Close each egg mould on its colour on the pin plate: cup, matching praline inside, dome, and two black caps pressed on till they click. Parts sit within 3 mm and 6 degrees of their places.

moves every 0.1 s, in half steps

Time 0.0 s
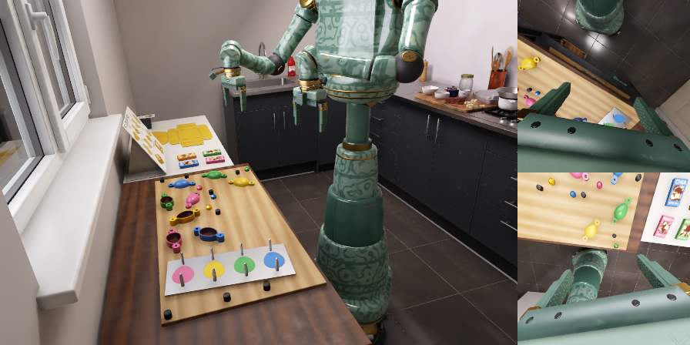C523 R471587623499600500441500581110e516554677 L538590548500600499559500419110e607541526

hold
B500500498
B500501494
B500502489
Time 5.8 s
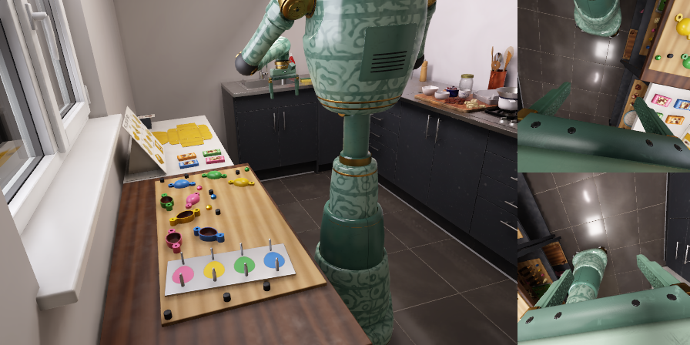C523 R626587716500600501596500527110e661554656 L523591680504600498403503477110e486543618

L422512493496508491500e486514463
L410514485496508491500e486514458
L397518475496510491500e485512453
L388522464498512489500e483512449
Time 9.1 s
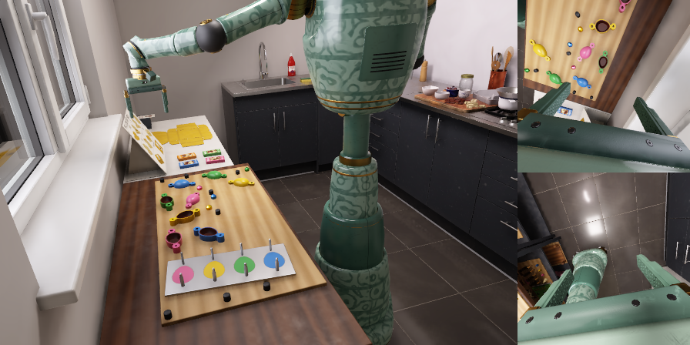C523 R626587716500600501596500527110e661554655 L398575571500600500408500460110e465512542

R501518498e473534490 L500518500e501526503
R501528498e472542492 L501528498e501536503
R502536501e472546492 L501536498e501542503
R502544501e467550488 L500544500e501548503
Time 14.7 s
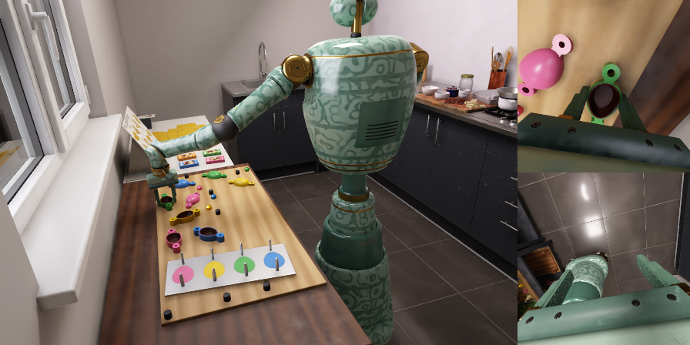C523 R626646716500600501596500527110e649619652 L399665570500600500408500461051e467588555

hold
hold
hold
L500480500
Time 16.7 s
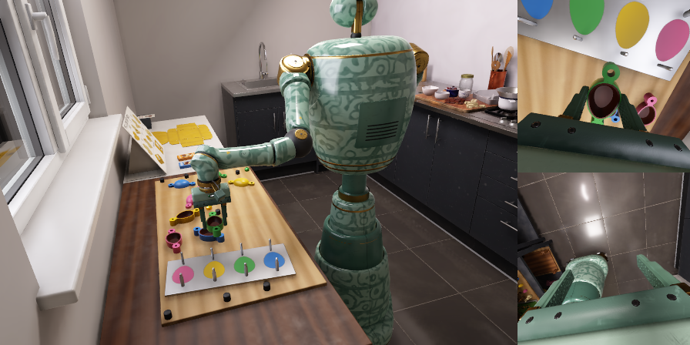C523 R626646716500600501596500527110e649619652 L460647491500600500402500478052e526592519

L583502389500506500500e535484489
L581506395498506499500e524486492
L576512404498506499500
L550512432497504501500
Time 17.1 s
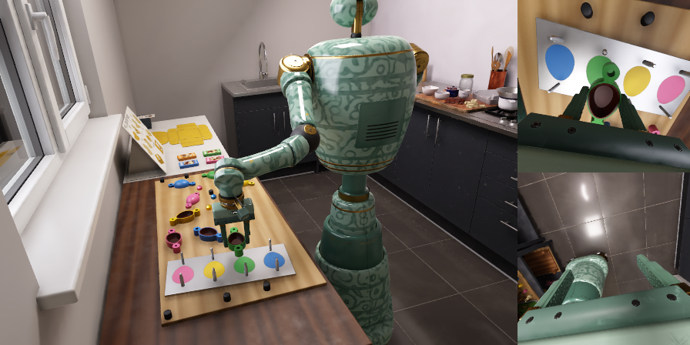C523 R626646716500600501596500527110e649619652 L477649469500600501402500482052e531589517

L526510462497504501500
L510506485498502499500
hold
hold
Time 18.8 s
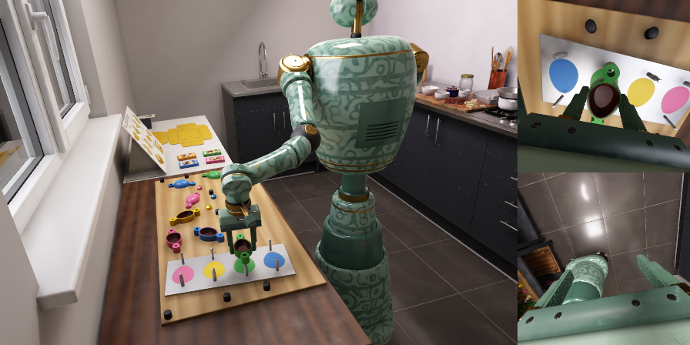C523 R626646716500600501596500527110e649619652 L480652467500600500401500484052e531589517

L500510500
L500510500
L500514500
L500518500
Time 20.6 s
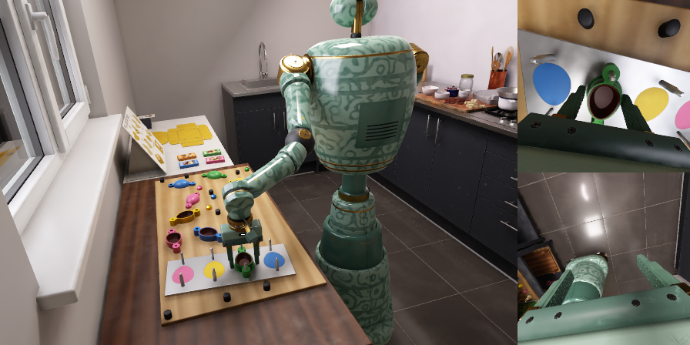C523 R626646716500600501596500527110e649619652 L480664466500600500401500484062e527592519

L499496502
L499480502
L501460503
L492436512500492500500e521488492
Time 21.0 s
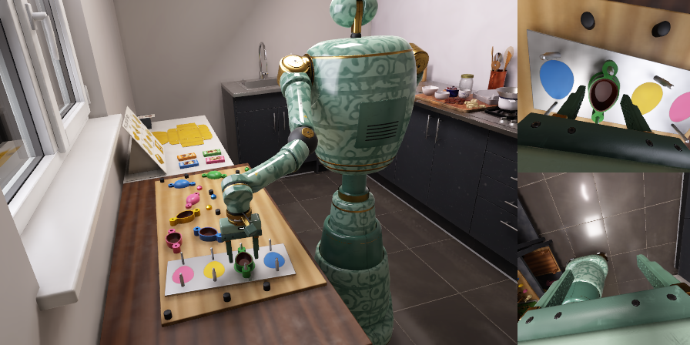C523 R626646716500600501596500527110e649619652 L480659467500600500401500484062e529591518

L480426528500482500504e520488494
L454450561500464500500e509500501
L431482594502444501505e493514507
L418500614503434499500e476520511
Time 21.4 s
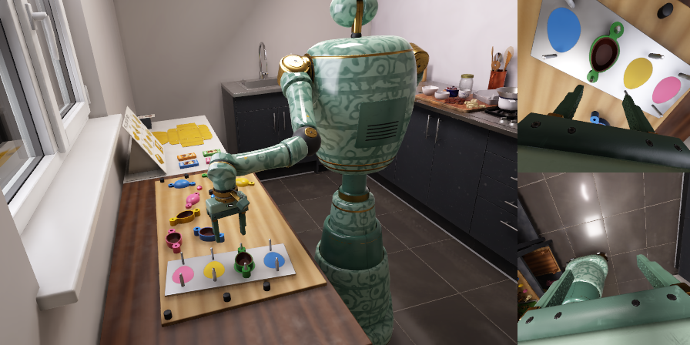C523 R626646716500600501596500527110e649619652 L468649482500600499412500452068e532591518

L414504621503430499500e464520512
L416516617502430501500e454522516
L422528607502436501500e448526522
L444526576502456501500e458522521
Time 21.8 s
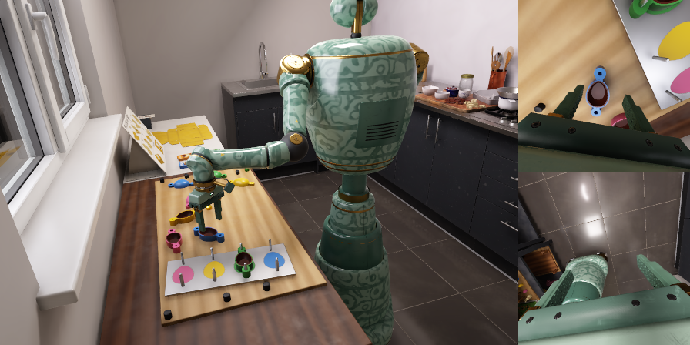C523 R626646716500600501596500527110e649619652 L451653506500600500445500416068e523596522

L469518542502476501500
L489510517502490501500
L498502503
L500498500500500500500
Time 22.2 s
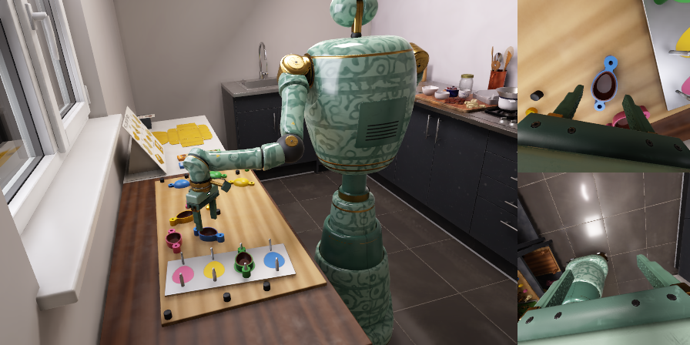C523 R626646716500600501596500527110e649619652 L448654510500600500451500413068e519598524

hold
L500500500
L500500500
hold
L500506500
L498520499
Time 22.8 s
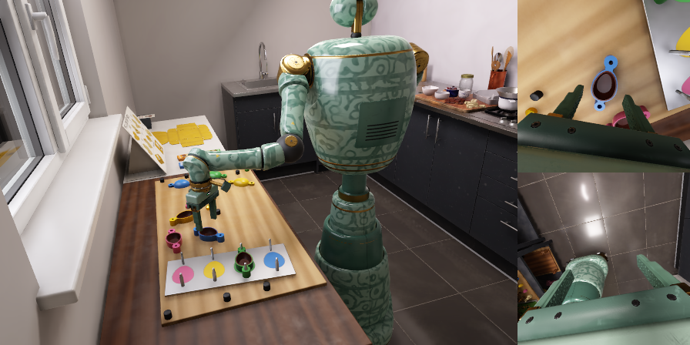C523 R626646716500600501596500527110e649619652 L448655510500600500451500413068e519598524

L498532499
L498538499
L500536500
L500528500
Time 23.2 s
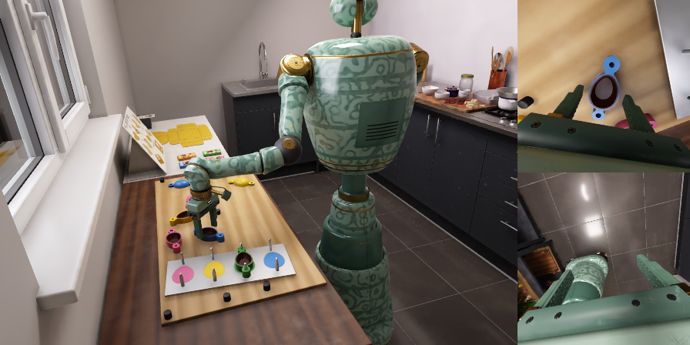C523 R626646716500600501596500527110e649619652 L448663509500600500451500413068e518601526

L500520500
L500510500
hold
hold
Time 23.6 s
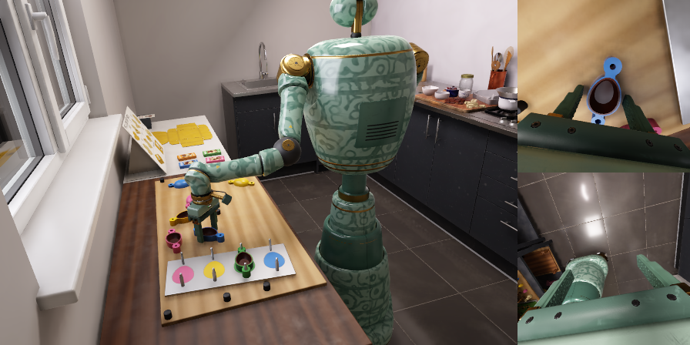C523 R626646716500600501596500527110e649619652 L448666510500600500451500413068e517602527

L501500498500498500480
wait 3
L500500500500500500496
hold
hold
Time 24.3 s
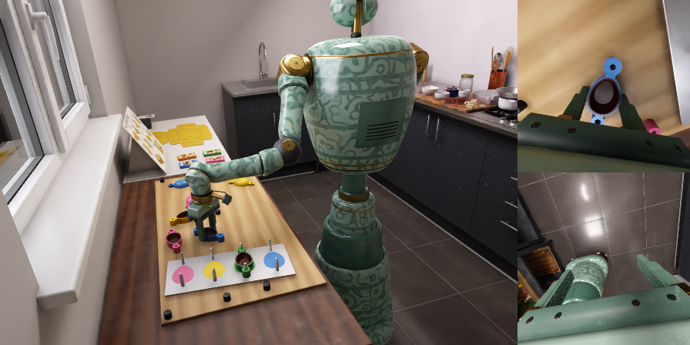C523 R626646716500600501596500527110e649619652 L448666509500600500452500412052e517602527

L502480501500502500500
L503458499500500500500e511492490
L513430491500488500500
L525414483500470500500
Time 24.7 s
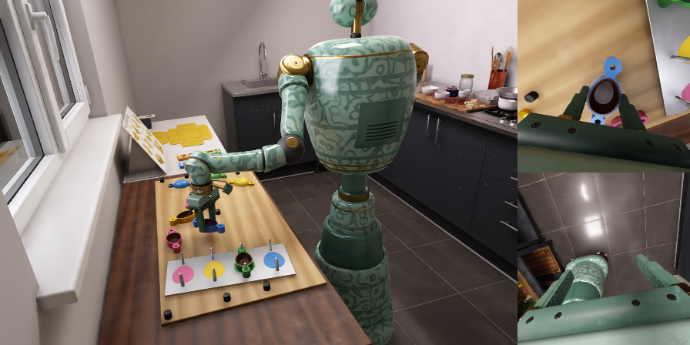C523 R626646716500600501596500527110e649619652 L450654508500600500458499409052e520599525

L545438467500444500500
L563472453502424501500e553482484
L573490445502414501500e559490493
L574496443500410500500e557492496
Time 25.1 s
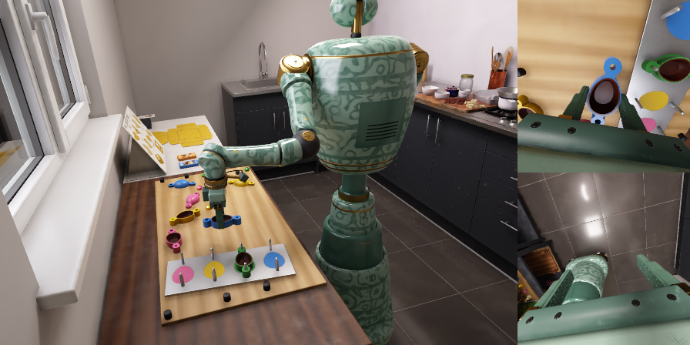C523 R626646716500600501596500527110e649619652 L464648498499600500515500401052e532594520

L573498445500410500500e553490498
L573498445500410500500e549490501
L576500444498410499500e546492503
L576500444498410499500e537506512
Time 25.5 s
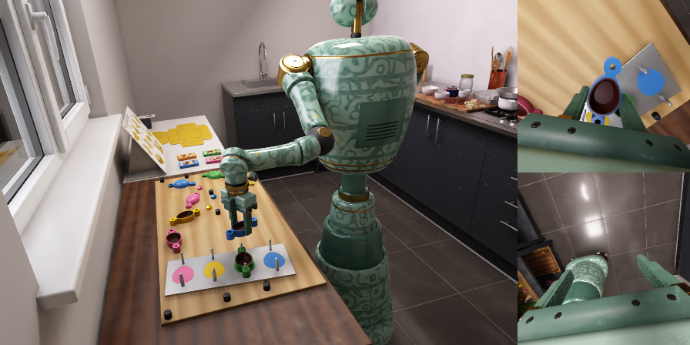C523 R626646716500600501596500527110e649619652 L480648486500600499575500434052e543592521

L573498445500412500500e532508513
L574502447500412500500e531498508
L571506448500414500500e527492503
L564510451500422500500e519494503
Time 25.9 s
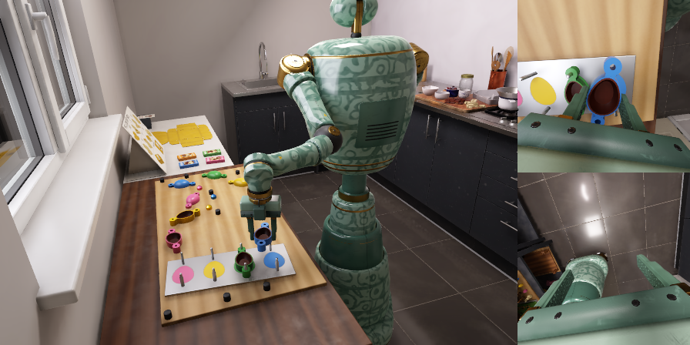C523 R626646716500600501596500527110e649619652 L497649474500600501600500495052e549593523

L543512466498446499500
L523510482498472499500
L510506492498488499500
hold
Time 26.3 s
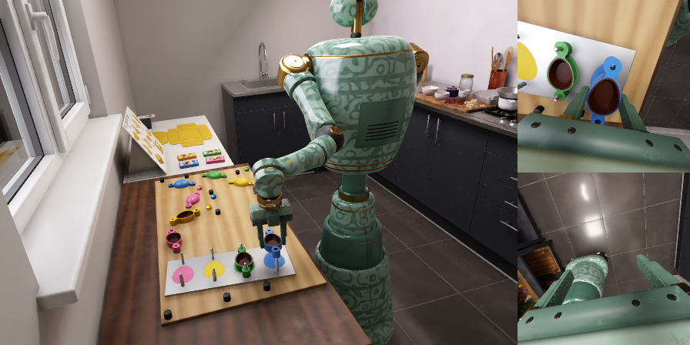C523 R626646716500600501596500527110e649619652 L501651470501600500599499516052e551592523

hold
hold
L501506503
L501512506
L501514503
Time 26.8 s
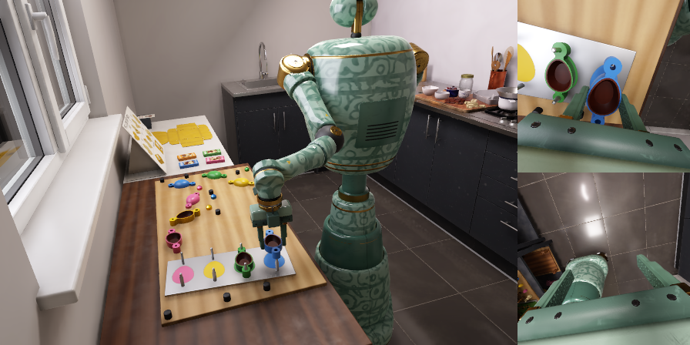C523 R626646716500600501596500527110e649619652 L501653471501600500599499516052e551593523

L500512500
L500512500
L500516500
L500522500
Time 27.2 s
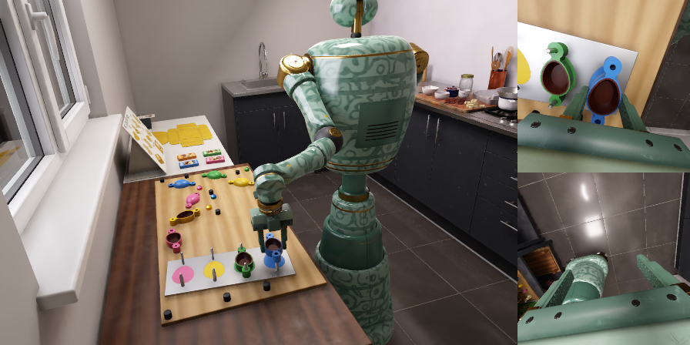C523 R626646716500600501596500527110e649619652 L501656471501600500599499516052e550594524

L500526500
L500528500
L500526500
L500520500499498502500
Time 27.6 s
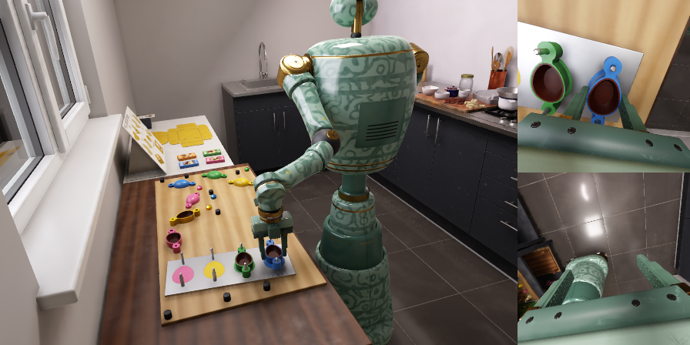C523 R626646716500600501596500527110e649619652 L501661471501600500599499516052e548596525

L502514501
L502506501500500500500
hold
hold
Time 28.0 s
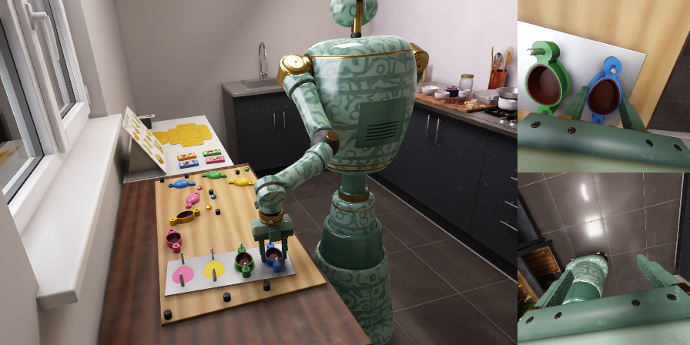C523 R626646716500600501596500527110e649619652 L501664471500600500599500516052e548597525

L500500500500500500510
hold
hold
hold
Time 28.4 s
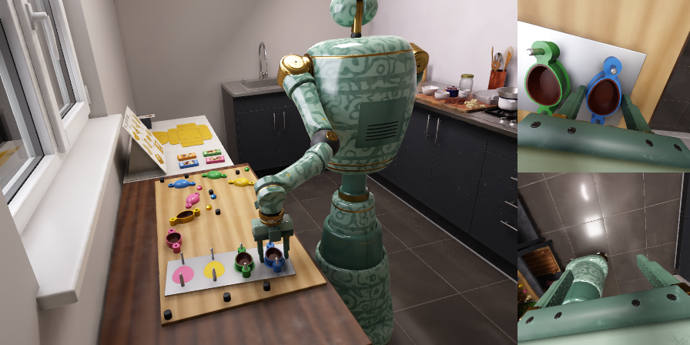C523 R626646716500600501596500527110e649619652 L502664471500600500599500516062e548597525

L500488500
L500470500
L496448507e513488494
L491428518504502500500e517480492
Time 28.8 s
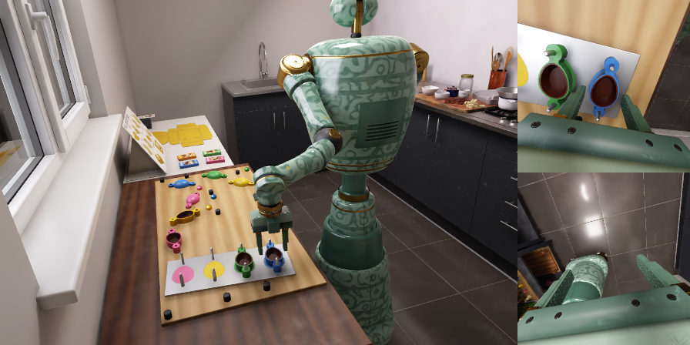C523 R626646716500600501596500527110e649619652 L501655472500600500599500516062e550595525

L479436544507506500495
L460468579512508500500
L447490606515512502490
L442498617518514502500e496514507
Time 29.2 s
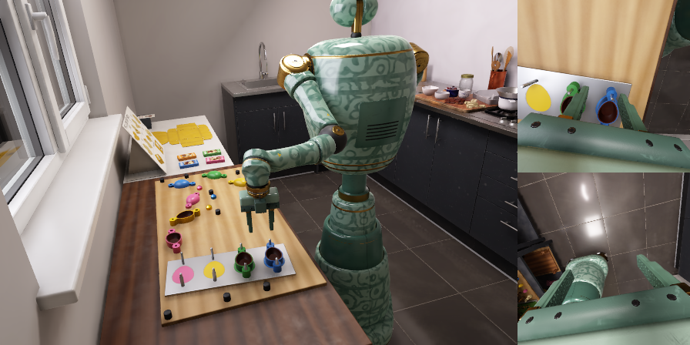C523 R626646716500600501596500527110e649619652 L492649490499600508600500509052e553593525

L440502621519512500495e484518506
L439502622519512500500e477514502
L439502622519514500495e469512500
L439500622519514500500e461514499
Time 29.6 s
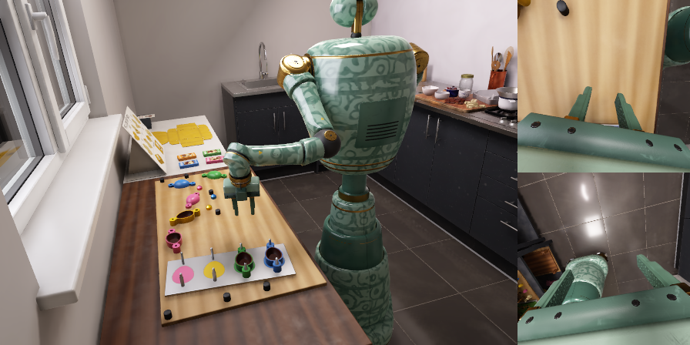C523 R626646716500600501596500527110e649619652 L480649513500598519600500500042e549596525

L439500622519514500496e453516499
L439502622520514498500e445518501
L439500622520514498500e437520505
L440500621517512499500e431522511
